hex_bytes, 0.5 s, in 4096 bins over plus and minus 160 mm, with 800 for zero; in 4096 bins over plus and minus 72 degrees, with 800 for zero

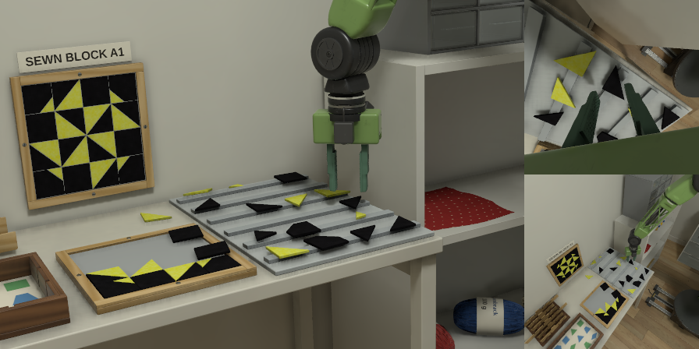R 129 401 1321, 0 100 0, 97 0 -25, 42. Base. Camera 442, -1 27 96, 100 5 0

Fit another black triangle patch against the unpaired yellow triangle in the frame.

81380E8268047FA7FE992800800800
